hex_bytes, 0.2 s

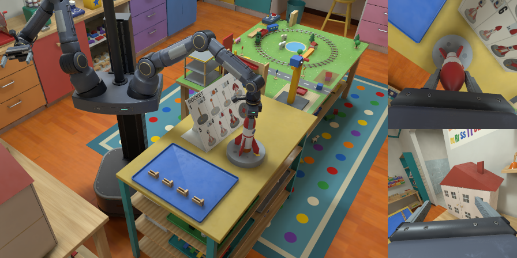R -858 898 1533, 13 7 -99, -99 10 -13, 110. L 275 1111 1345, 0 100 0, 3 0 100, 57. Base. Camera 1328, 0 65 76, 100 0 0

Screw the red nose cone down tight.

8008008008008008000008008008008037FFB7591D800800800
